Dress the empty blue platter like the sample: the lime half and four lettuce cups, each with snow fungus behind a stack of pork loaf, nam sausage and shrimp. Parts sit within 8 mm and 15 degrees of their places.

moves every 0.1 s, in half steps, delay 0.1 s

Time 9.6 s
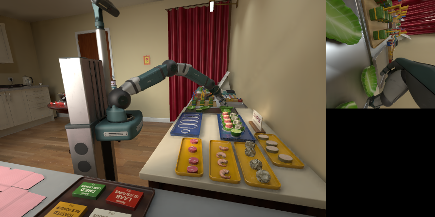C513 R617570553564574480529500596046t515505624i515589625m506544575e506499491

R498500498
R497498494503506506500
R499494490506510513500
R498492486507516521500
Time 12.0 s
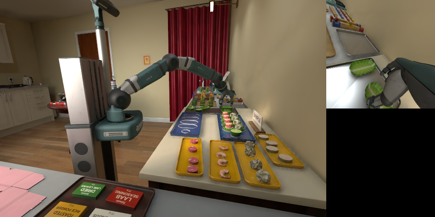C513 R610568534497598521599500514046t515505624i515589625m506544575e506491481

R491504477524532500500
R490504475526532500500
R490504475526530498500
R490506475526528498500
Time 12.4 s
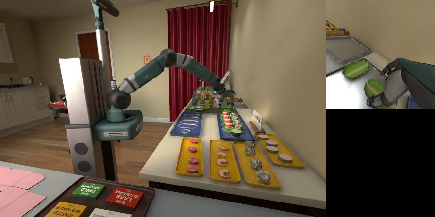C513 R608569530502593537600500494046t515505624i515589625m506544575e504486478

R489506477526526496500
R491504481522520497500
R494504487516514498500
R497504492510508499500
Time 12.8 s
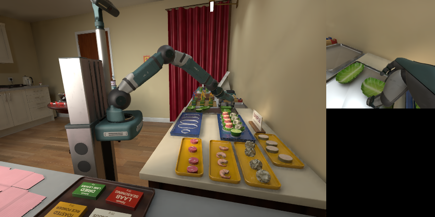C513 R607569527512585551597500477046t515505624i515589625m506544575e501482476

hold
R500500498
hold
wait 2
R500514500500500500500
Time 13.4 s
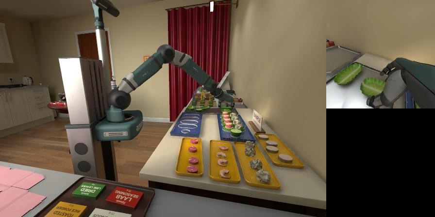C513 R606570526513584553597500475046t515505624i515589625m506544575e501481475

R500528500
R500532500
R500524500
R500514500
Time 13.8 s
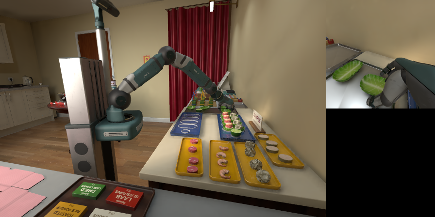C513 R607575526513584553597500475046t515505624i515589625m506544575e502483476

hold
hold
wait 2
Rt500506500i500495500
hold
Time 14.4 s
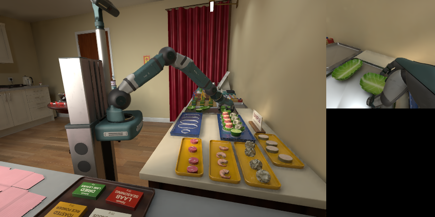C513 R607576526513584553597500475046t515505624i515588625m506544575e503484476

hold
Rt500505500i500495500
Rt500504500i500495500
Ri500495500
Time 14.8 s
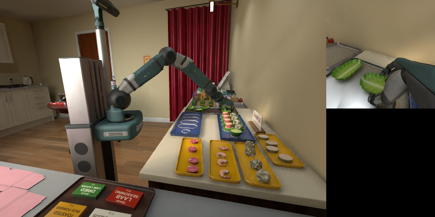C513 R607576526513584553597500475036t515512624i515582625m506544575e503484476

Rt500501500i500499500
Rt500502500i500498500m500500498
Rt500503500i500497500m500500497
hold
Rt500504500m500500497
Ri500497500
Rm500500498
R500498498
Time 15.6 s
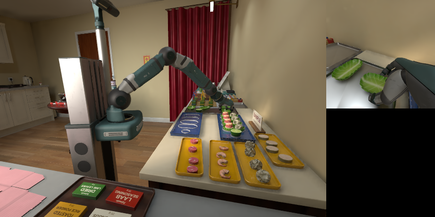C513 R607576526513584553597500475034t515513624i515581626m506544570e503484476

R500484500
R496468503
R483454519500496500500
R467448537500492500500
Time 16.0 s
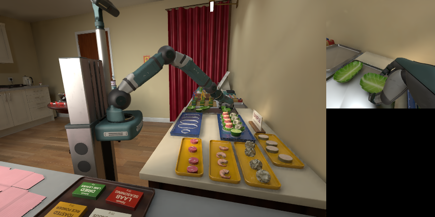C513 R606572526513584553597500475034t515513624i515580626m506544570e502482476

R452446556500488500500
R443446565500486500500
R439446569500486500500
R439446569500486500500
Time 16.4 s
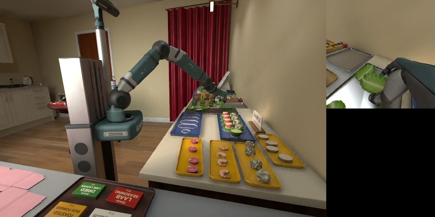C513 R596561537509584554599500483034t515513624i515580626m506544570e495475477

R441450567500486500500
R444454563500486500500
R455462551500490500500
R465472539500492502500
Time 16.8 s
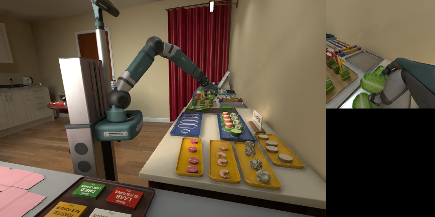C513 R584551550504584554600499493034t515513624i515580626m506544570e487470479

R481484523
R492494511
hold
hold
